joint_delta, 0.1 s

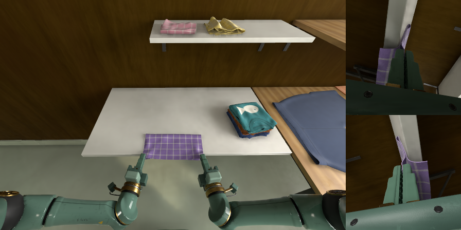R joints 38 37 -103 103 -34 -93 55, 418 -130 774, 98 15 -14, -14 0 -99, 2. L joints 37 37 -101 102 -35 -92 53, 421 132 774, 98 -14 -14, 14 -1 99, 2. Torso joints 312. Base. Head 0 48. Camera 155 0 1346, 67 0 -74, 0 -100 0

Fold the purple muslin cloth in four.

R500501500503501499498498 L501500500500501500500502 B500500500
